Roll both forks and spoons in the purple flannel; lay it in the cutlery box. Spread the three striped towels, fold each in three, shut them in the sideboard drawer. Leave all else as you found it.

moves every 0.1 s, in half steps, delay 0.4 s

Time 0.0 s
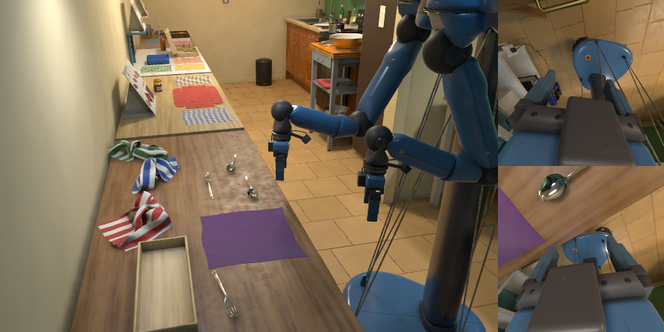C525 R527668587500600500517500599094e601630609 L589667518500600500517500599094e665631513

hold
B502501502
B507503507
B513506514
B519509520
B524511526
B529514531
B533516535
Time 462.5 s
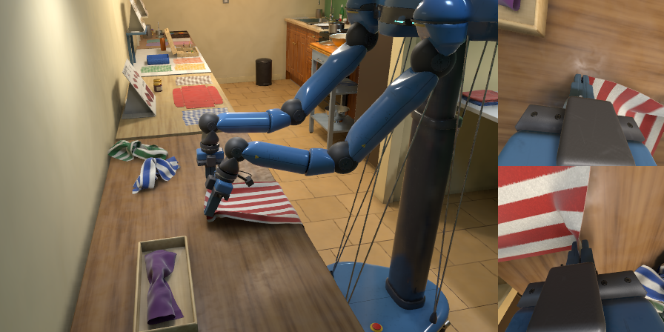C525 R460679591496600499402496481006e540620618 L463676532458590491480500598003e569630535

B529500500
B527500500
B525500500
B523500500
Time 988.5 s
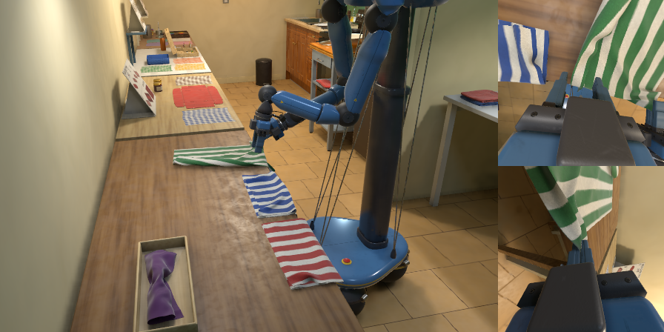C525 R505683708414547483454412491004e620628757 L506669646480598496481500598050e595630639

hold
hold
hold
hold
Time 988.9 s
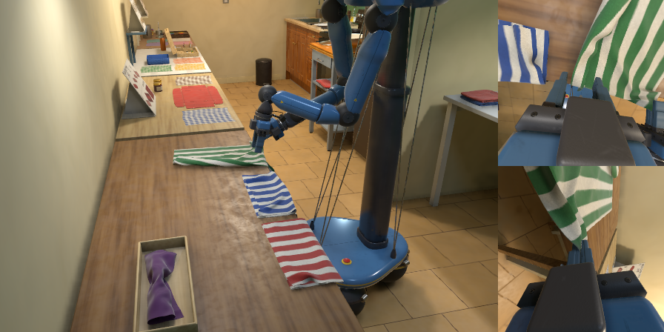C525 R505683708414547483454412491004e620628757 L506669646480598496481500598050e595630639

hold
hold
hold
hold
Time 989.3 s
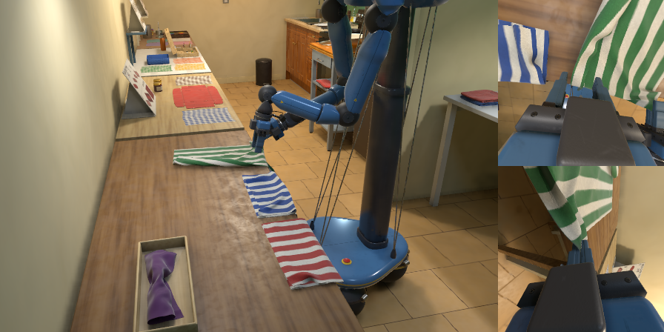C525 R505683708414547483454412491004e620628757 L506669646480598496481500598050e595630639

hold
hold
hold
hold
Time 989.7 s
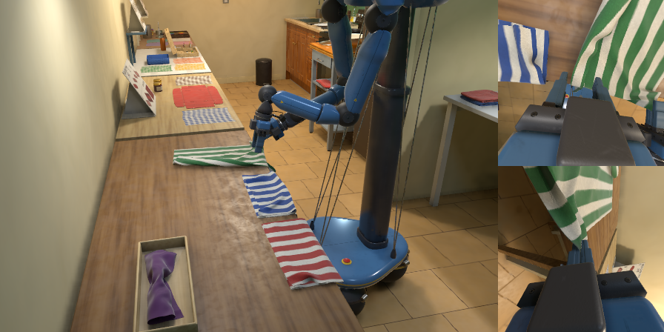C525 R505683708414547483454412491004e620628757 L506669646480598496481500598050e595630639

hold
hold
hold
hold
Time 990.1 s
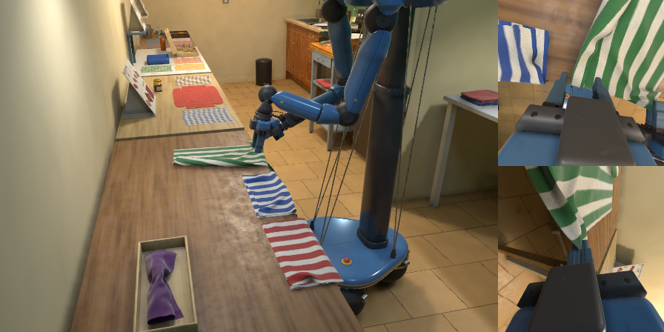C525 R505683708414547483454412491004e620628757 L506669646480598496481500598050e595630639

hold
hold
hold
hold
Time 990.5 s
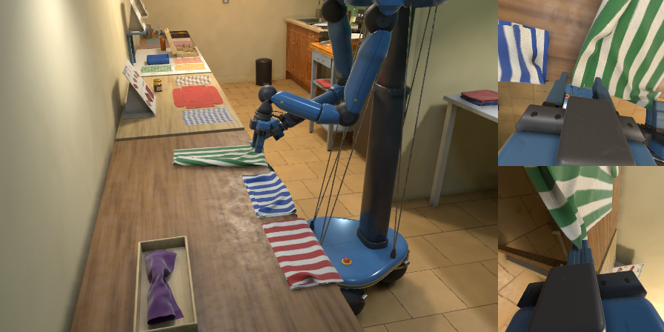C525 R505683708414547483454412491004e620628757 L506669646480598496481500598050e595630639

hold
hold
hold
hold
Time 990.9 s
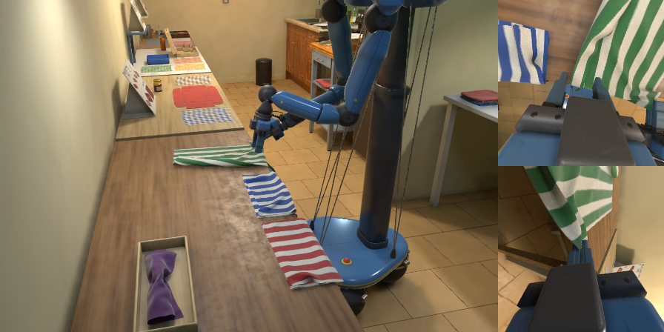C525 R505683708414547483454412491004e620628757 L506669646480598496481500598050e595630639

hold
hold
hold
hold
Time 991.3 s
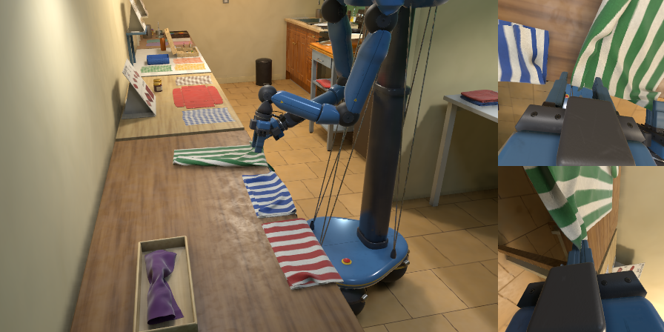C525 R505683708414547483454412491004e620628757 L506669646480598496481500598050e595630639

L490506500500504497496
L477514498498510496500
L462526497498520493500
L455536496497526490500
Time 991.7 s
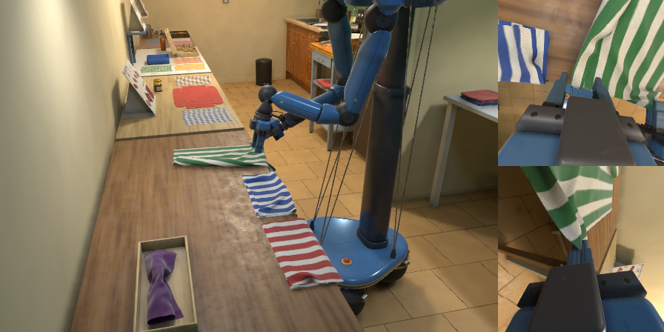C525 R505683708414547483454412491004e620628757 L506669646480598496481500598050e595630639

L465536496499522492500
L482532497498514496500
L494530498498506499500
R502498501499500502500 L498528499
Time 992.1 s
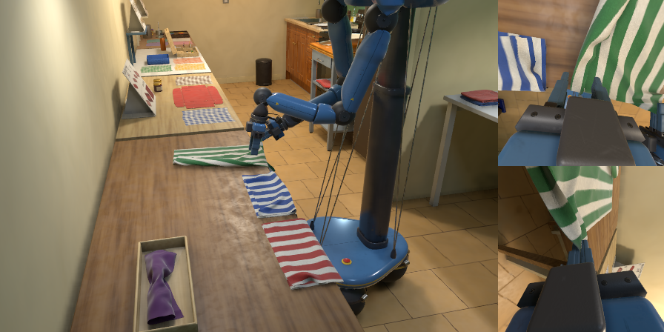C525 R505683708413547483454412491004e620628757 L499673646483599497492502600046e586627639

L498526499
L498522499
L497514500
L500508500
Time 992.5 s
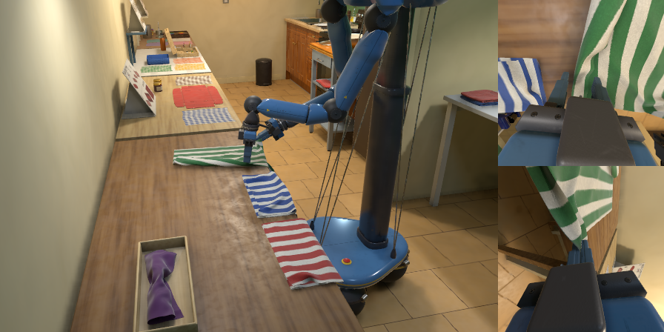C525 R505683708414547483454412491004e620628757 L495680645487599497501503600046e583626640

hold
hold
hold
hold
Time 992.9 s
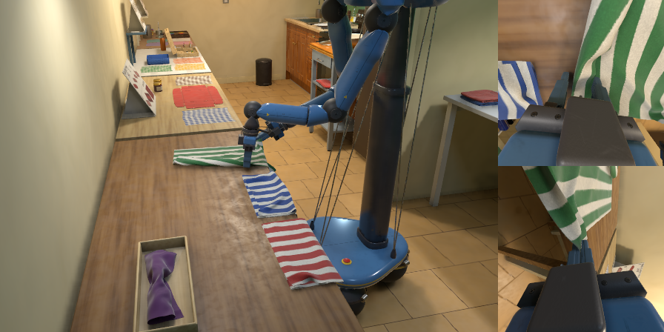C525 R505683708413547483454412491004e621628757 L495685645487599497501503600046e583626639

R500500500
hold
hold
hold
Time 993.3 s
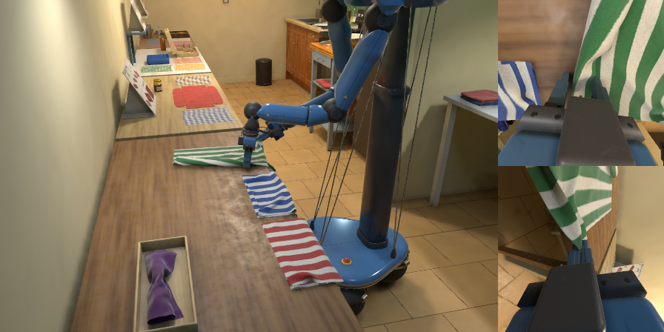C525 R505683708413547483454412491004e621628757 L495685645486599497501503600046e583626639

hold
hold
hold
hold
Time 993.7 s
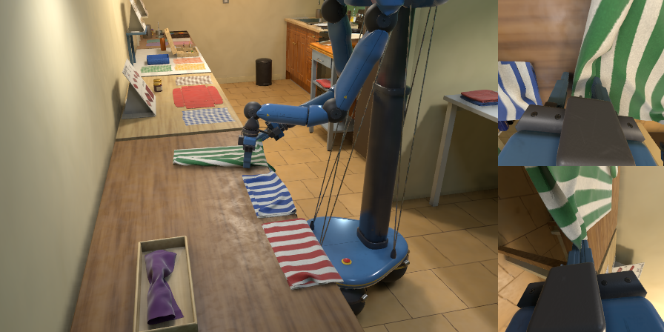C525 R505683708413547483454412491004e621628757 L495685645486599497501503600046e583626639

L500500500500500500496
hold
hold
hold
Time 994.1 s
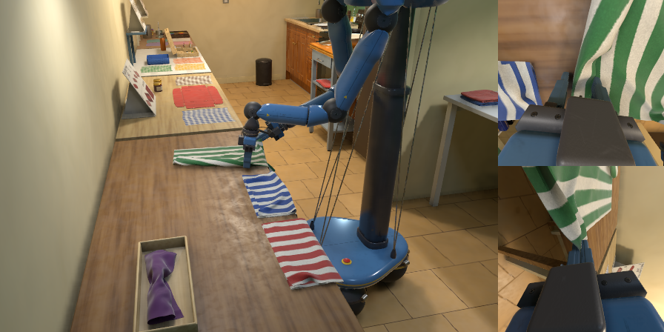C525 R505683708413547483454412491004e621628757 L495685645486599497501503600046e583626639

L500500500500500500496
L500500500500500500496
L500498500500500500496
L500498500500500500496
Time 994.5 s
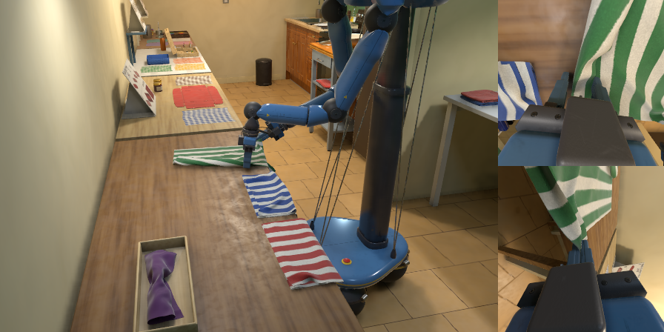C525 R505683708413547483454412491004e621628757 L495685645486599497501503600043e583626639

L500500500500500500496
L500500500500500500496
L500500500500500500496
L500500500500500500496
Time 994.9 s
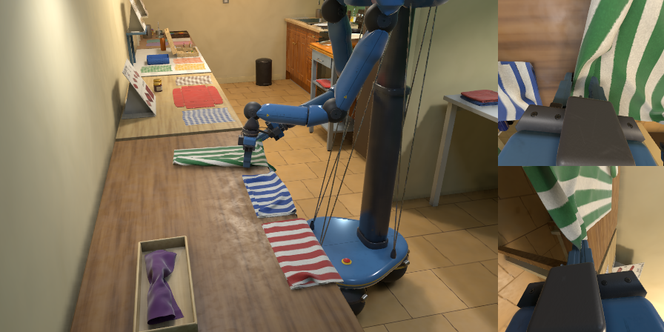C525 R505683708413547483454412491004e621628757 L495685645487599497501503600035e583626639

L502500501500500500496
L502498501500500500496
L500498500500500500496
L500500500500500500496
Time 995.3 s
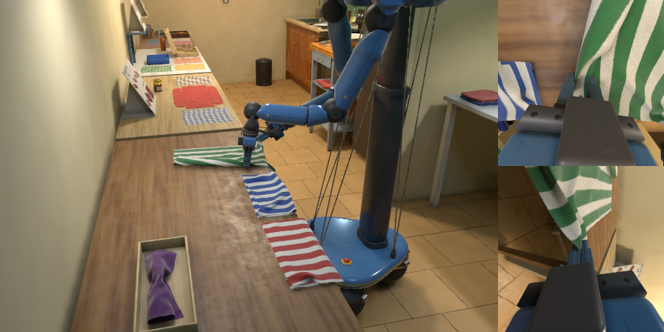C525 R505683708413547483454412491004e621628757 L495685645487599497501503600027e583626639

L500500500500500500496
L500500500500500500496
L500500500500500500496
L500500500500500500496
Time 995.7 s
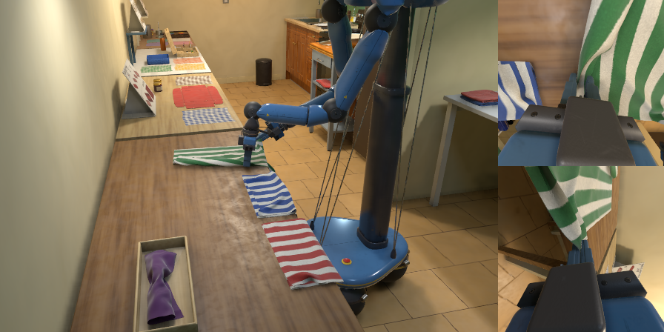C525 R505683708413547483454412491004e621628757 L495685645487599497501503600018e583626639

L500498500500500500497
hold
L500500500500500500497
hold
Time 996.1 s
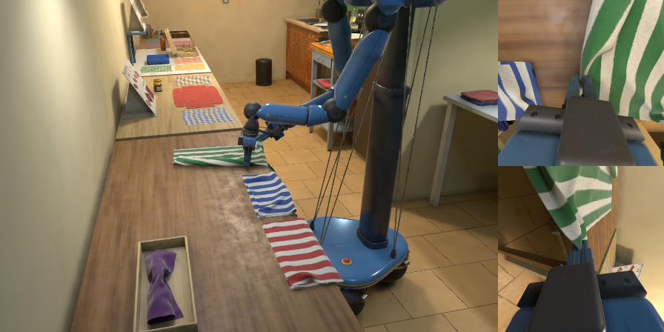C525 R505683708413547483454412491004e621628757 L495685645487599497501503600011e583626640

hold
hold
hold
L501500498500500500505
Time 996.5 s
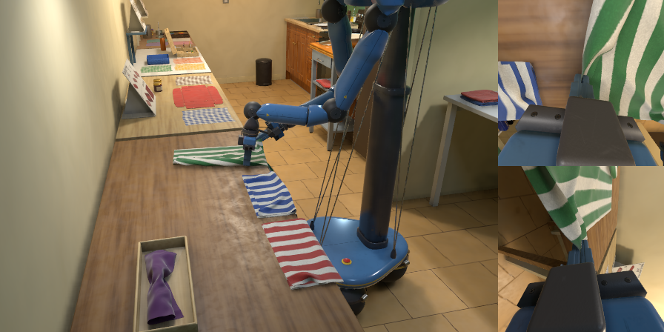C525 R505683708413547483454412491004e621628757 L495685645487599497501503600003e582626640

hold
L500500500
hold
hold
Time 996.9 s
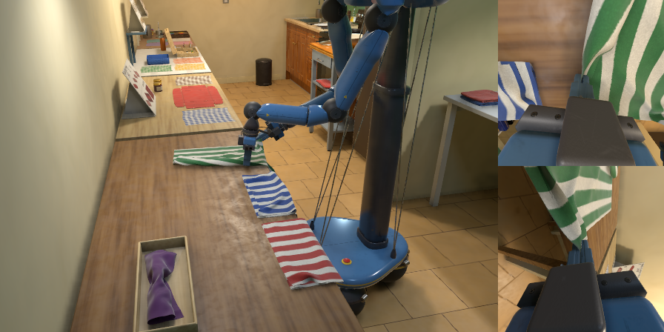C525 R505683708413547483454412491004e621628757 L495685645487599497501503600003e582626640

hold
hold
hold
hold
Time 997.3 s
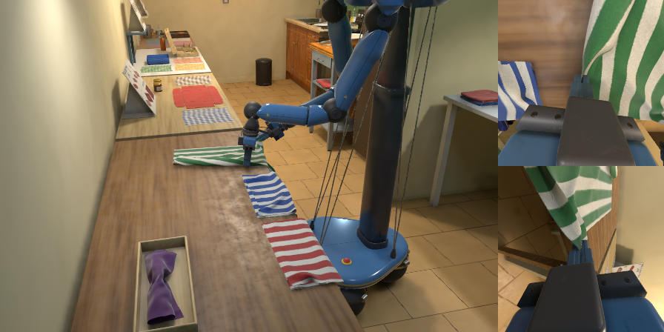C525 R505683708413547483454412491004e621628757 L495685645487599497501503600003e583626639

hold
hold
hold
hold
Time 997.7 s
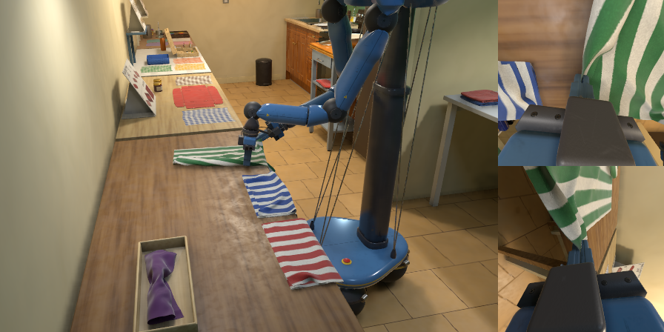C525 R505683708413547483454412491004e621628757 L495685645487599497501503600003e583626639

hold
hold
hold
hold
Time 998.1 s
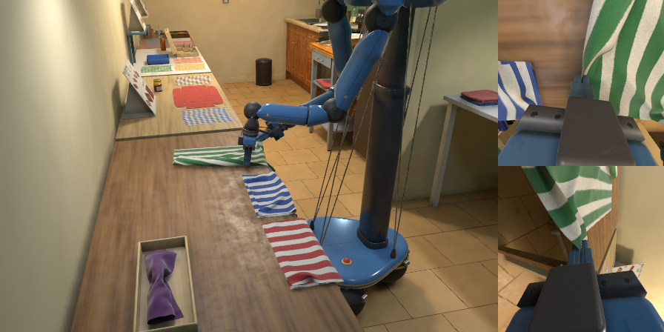C525 R505683708413547483454412491004e621628757 L495685645487599497501503600003e583626639

hold
hold
hold
hold
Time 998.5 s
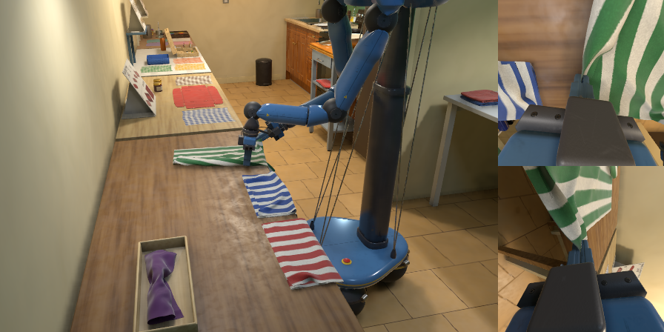C525 R505683708413547483454412491004e621628757 L495685645487599497501503600003e583626639

hold
hold
hold
hold
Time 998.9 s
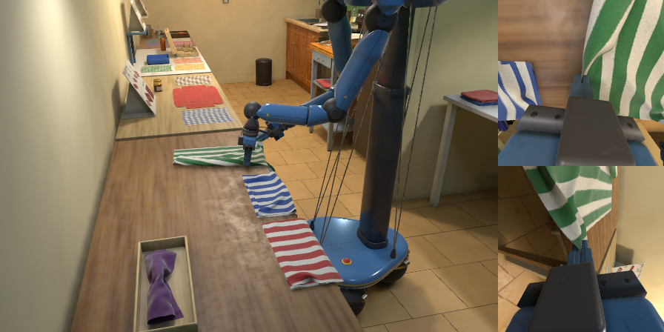C525 R505683708413547483454412491004e621628757 L495685645487599497501503600003e583626639

hold
hold
hold
hold
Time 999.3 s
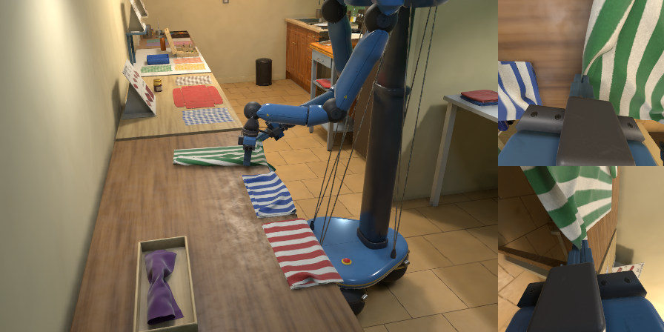C525 R505683708413547483454412491004e621628757 L495685645487599497501503600003e583626639

hold
hold
hold
hold
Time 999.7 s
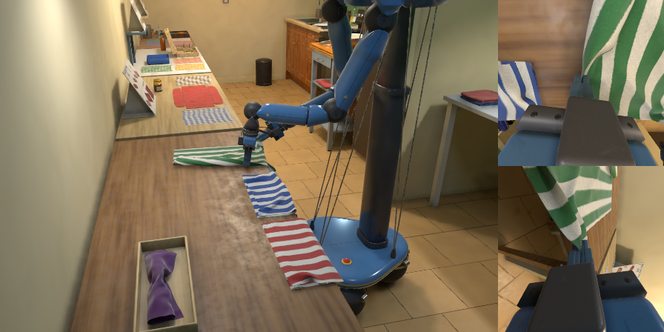C525 R505683708413547483454412491004e621628757 L495685645487599497501503600003e583626639

hold
hold
hold
hold
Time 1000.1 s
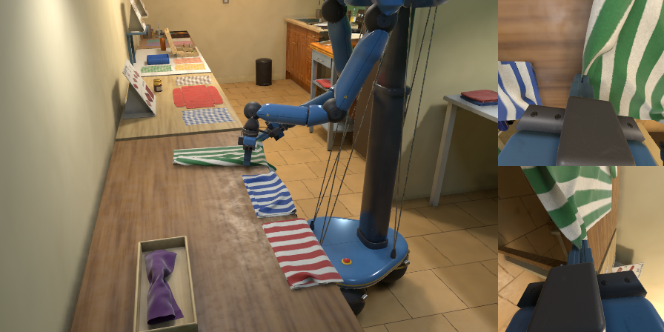C525 R505683708413547483454412491004e621628757 L495685645487599497501503600003e583626639

hold
hold
hold
hold
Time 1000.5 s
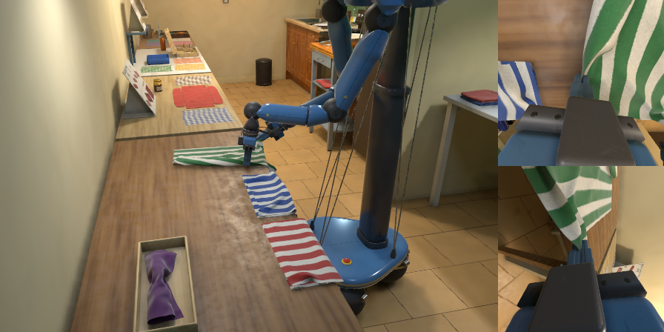C525 R505683708413547483454412491004e621628757 L495685645487599497501503600003e583626639

hold
hold
hold
hold
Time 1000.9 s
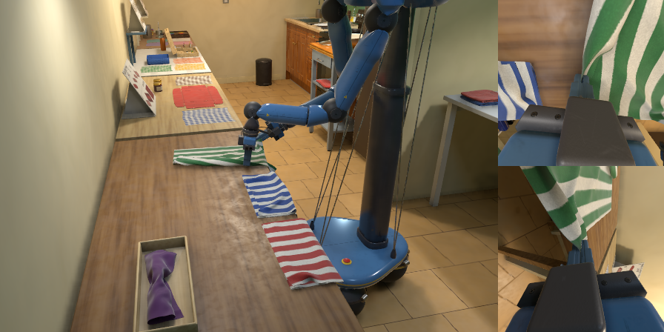C525 R505683708413547483454412491004e621628757 L495685645487599497501503600003e583626639

hold
hold
hold
hold
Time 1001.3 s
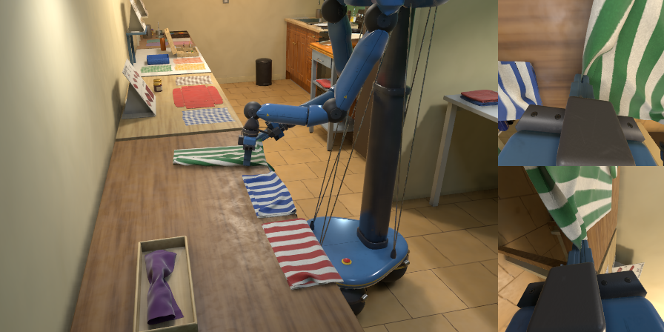C525 R505683708413547483454412491004e621628757 L495685645487599497501503600003e583626639

L500496500500500500490
L500490497
L499484494
L500478493
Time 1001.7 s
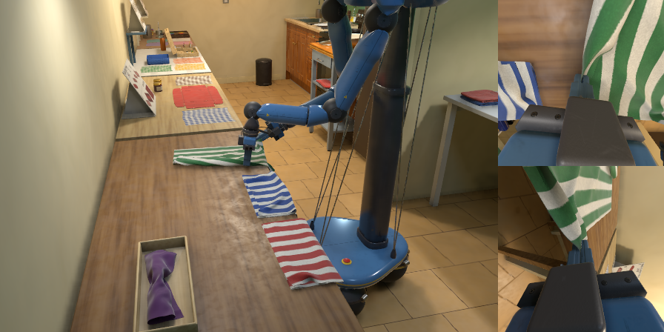C525 R505683708413547483454412491004e621628757 L495685645487599497501503600003e583626639

L500474490496500499500
L500474487488500499500
L499476484482500497500
L499478484481500496500
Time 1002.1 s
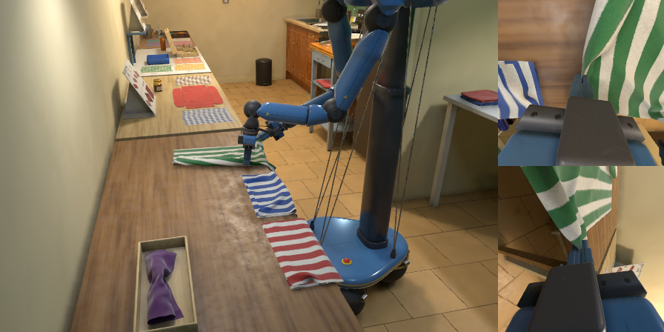C525 R505683708413547483454412491004e621628757 L495683644487599497501503600002e583626639

L500482487482500497500
L499488492487500498500
L501494496
hold
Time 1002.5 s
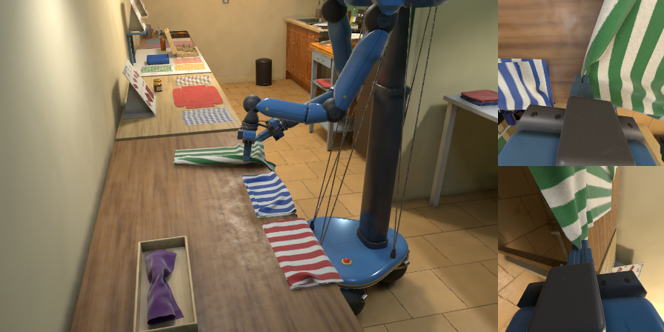C525 R505683708413547483454411491004e621628757 L495678642488599490501511599002e582625640

hold
hold
hold
hold
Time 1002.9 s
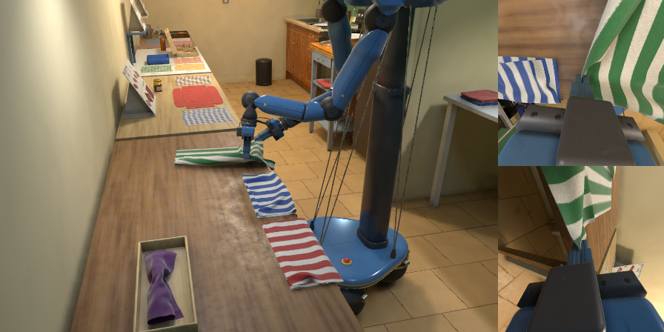C525 R505683708413547483454411491004e621628757 L495675640490598480501520598002e580625641

hold
hold
hold
hold
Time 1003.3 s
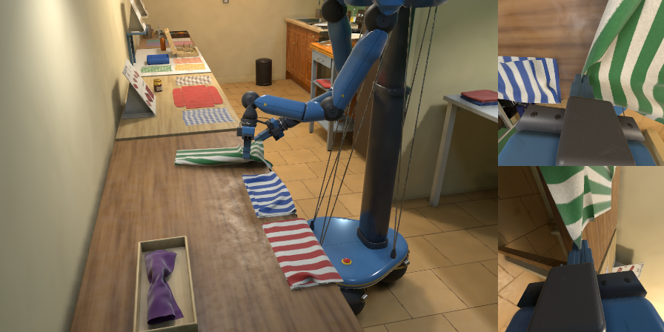C525 R505683708413547483454411491004e621628757 L495675640490598481501520598002e580625641

hold
hold
hold
hold
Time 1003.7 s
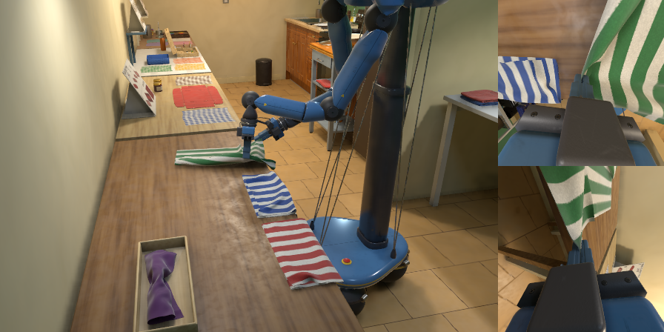C525 R505683708413547483454411491004e621628757 L495675640490598481501520598002e580625641

hold
hold
hold
hold
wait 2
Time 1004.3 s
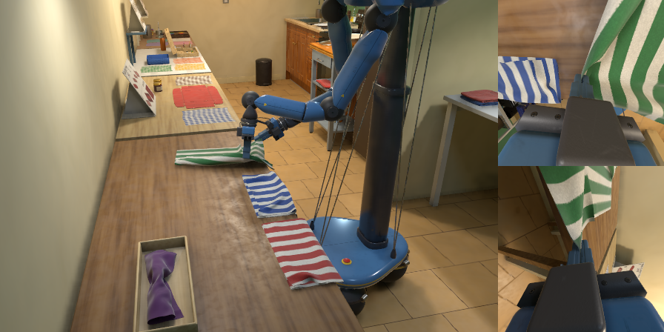C525 R505683708413547483454411491004e621628757 L495675640490598481501520598002e580625641

hold
hold
hold
hold
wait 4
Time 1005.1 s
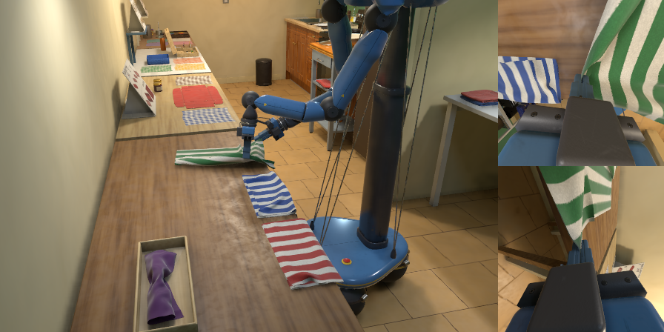C525 R505683708413547483454411491004e621628757 L495675640490598481501520598002e580625641

hold
hold
hold
hold
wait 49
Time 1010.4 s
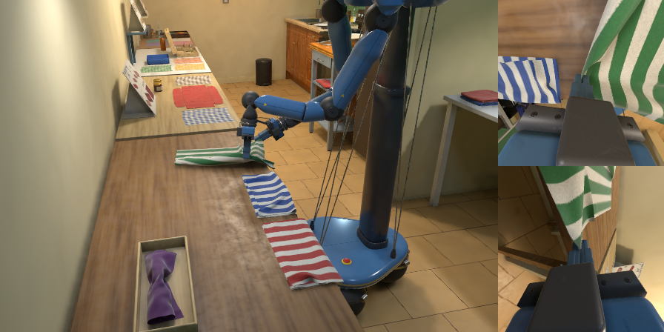C525 R505683708413547483454411491004e621628757 L495675640490598481501520598002e580625641

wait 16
L501504498
L502508497500498500500
L505514496500494500500
L507518498500492503500
L507520498500492503500
L507518498502492501500
L507518498503492502500
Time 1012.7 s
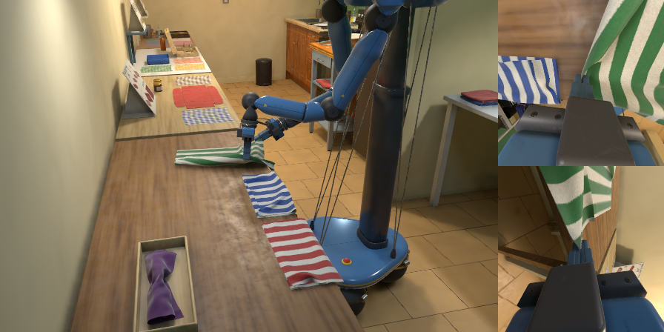C525 R505683708413547483454411491004e621628757 L495676639490598481500519598002e580625641

L506518499505492504500
L504516501504494501500
L504510501503496500500
hold
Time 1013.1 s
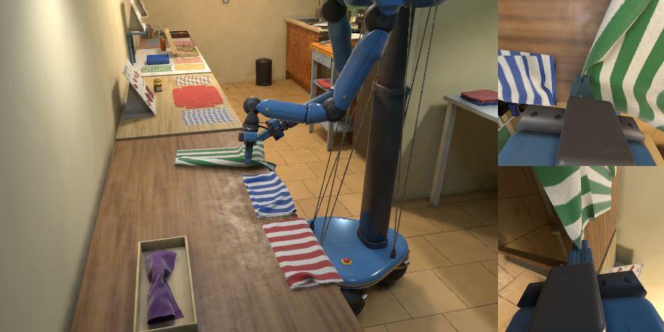C525 R505683708413547483454412491004e621628757 L497681639490598481493518598002e582625640

hold
L500500500
hold
hold
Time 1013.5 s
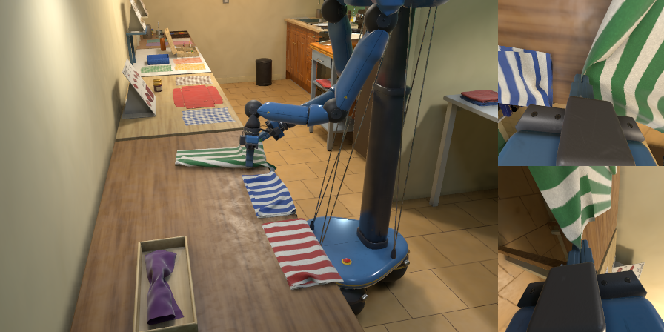C525 R505683708413547483454412491005e621628757 L498684639490598484489515598002e583626640

hold
hold
hold
hold
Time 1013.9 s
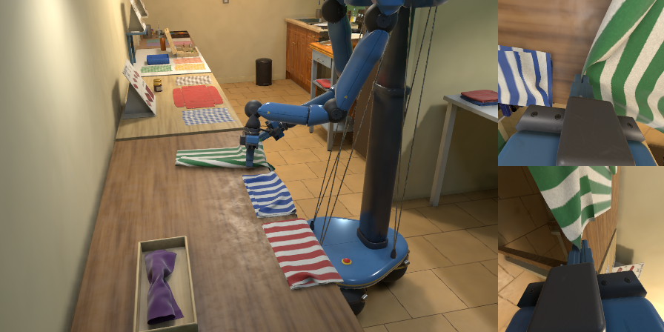C525 R505683708413547483454411491005e621628757 L498684639490598484489515598002e583626640

hold
L500500500500500500528
hold
L500500497
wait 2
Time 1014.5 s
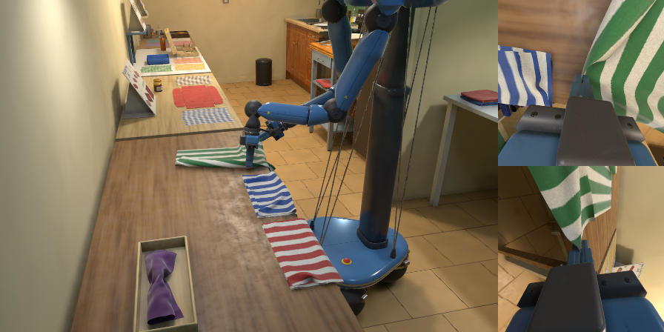C525 R505683708413547483454412491005e621628757 L498684639490598484489515598002e583626640

hold
hold
hold
hold
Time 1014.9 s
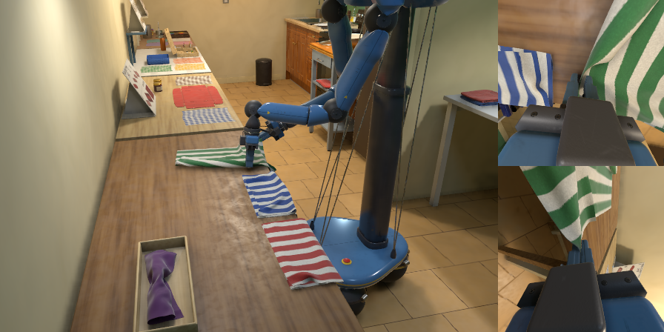C525 R505683708413547483454412491005e621628757 L498684639490598484489515598029e583626640

hold
L501500498
hold
L502498497
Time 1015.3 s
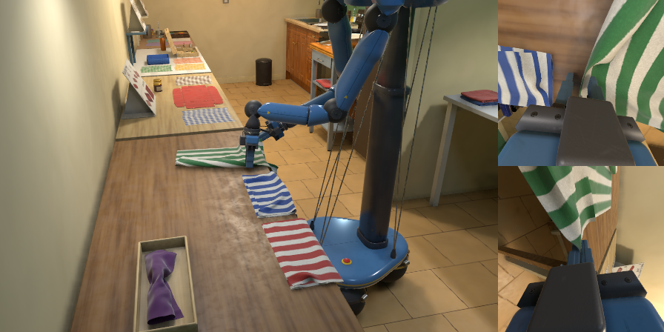C525 R505683708413547483454412491005e621628757 L498684639490598484489515598030e583626640

L501496496502500501500
L501492498
L507476500504500501500
L513462502509500502500
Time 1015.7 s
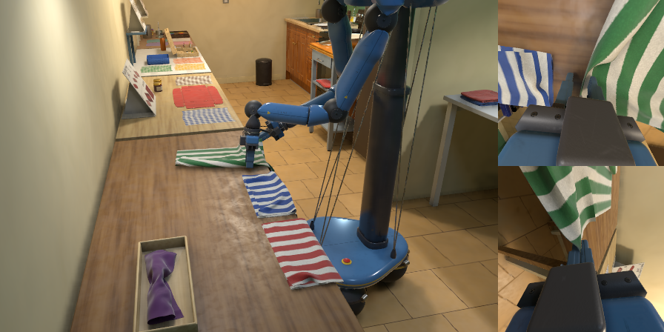C525 R505683708413547483454412491005e621628757 L498684638490598484489515598030e584626640

L519456504509502504500
L530458507508502506500
L548462513506504505500
L564466518505506506500
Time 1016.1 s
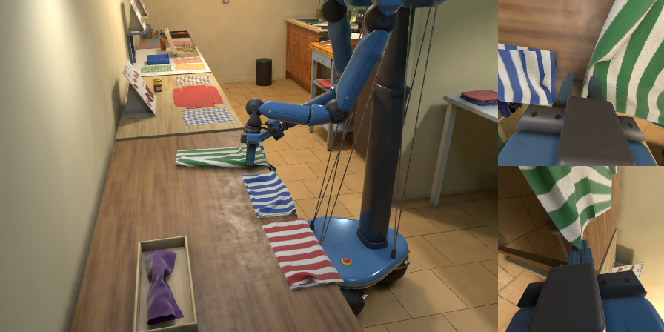C525 R505683708413547483454412491005e621628757 L499679638488599488489511599030e586627639

L573472523505504506500
L574478521504504505500
L556486515502504504500
L536494512
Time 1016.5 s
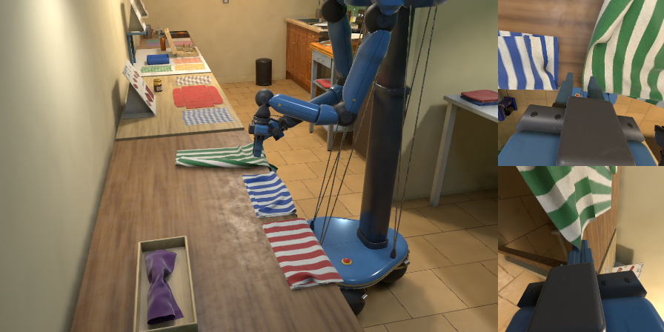C525 R505683708413547483454412491005e621628757 L507671640484598493491506599030e593629638

L515498506
hold
L500500500
hold
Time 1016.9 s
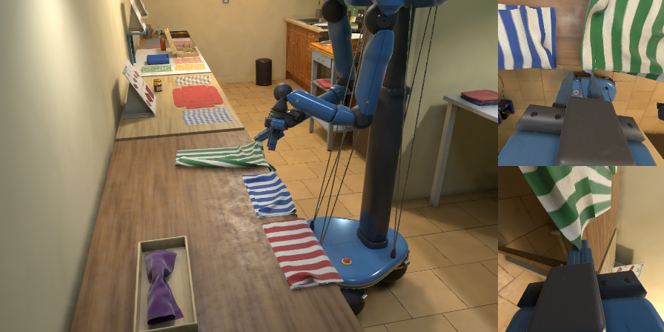C525 R505683708413546483454411491005e621628757 L521666644479598496494503600030e608632637

hold
hold
hold
hold
